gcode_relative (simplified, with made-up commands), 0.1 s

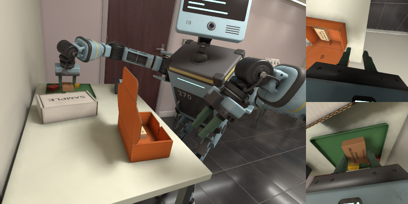R 615 -489 897, -9 -29 -95, 96 -30 0, 53. L 554 269 1006, 35 -30 -89, 55 83 -7, 38. Base. Camera 1001 445 1253, -71 -59 -38, -68 72 16

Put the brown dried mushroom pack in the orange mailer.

T1 G91 G1 X-8.4 Y13.2 Z10.5 A0.0 B-0.1 C1.9 S49.9
